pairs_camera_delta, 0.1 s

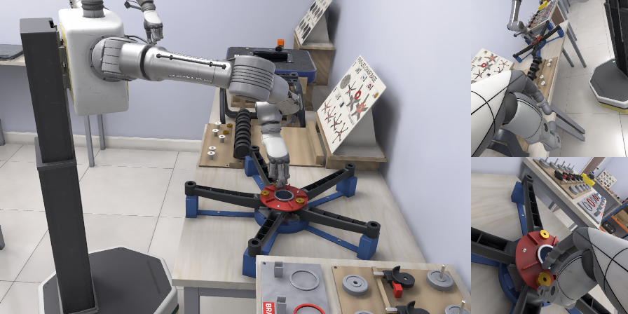R 136 73 1476, -4 89 45, 22 45 -86, 27, tips 15 29 134, 25 72 136, 7 73 135, -11 44 71. L -380 -514 2120, -4 89 46, -54 -40 74, 4, tips 17 -36 122, 19 -66 124, 7 -47 80, -11 -43 71. Base. Camera 1620, 4 -89 -46

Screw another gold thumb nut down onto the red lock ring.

R: position x=-1 y=-1 z=+0 rotation rx=+1.2 ry=-25.1 rz=-13.4 grip=-1 thumb thumb_x=+0 thumb_y=-1 thumb_z=+1 index index_x=+0 index_y=+1 index_z=+0 ring ring_x=+0 ring_y=+0 ring_z=+0 | L: position x=+0 y=+0 z=+0 grip=-1 thumb thumb_x=+0 thumb_y=+0 thumb_z=+0 index index_x=+0 index_y=+0 index_z=+0 middle middle_x=+0 middle_y=+0 middle_z=+0 ring ring_x=+0 ring_y=+0 ring_z=+0 | base forward=+0 left=+0 turn_left=+0.0
